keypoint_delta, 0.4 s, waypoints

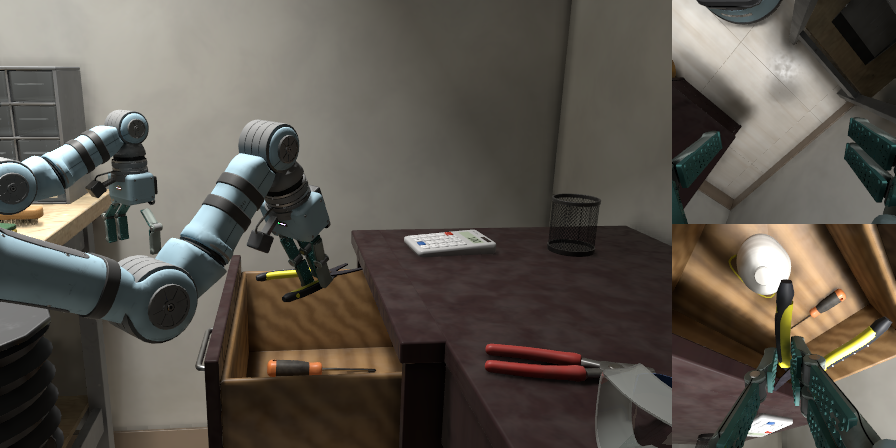R -26 298 846, 25 88 39, -77 -6 63, 14. L -387 336 1101, 0 100 0, -77 0 64, 120. Camera 554, 0 25 97, 100 -1 0

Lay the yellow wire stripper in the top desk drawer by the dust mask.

R493646550490504494502505487 L500500500
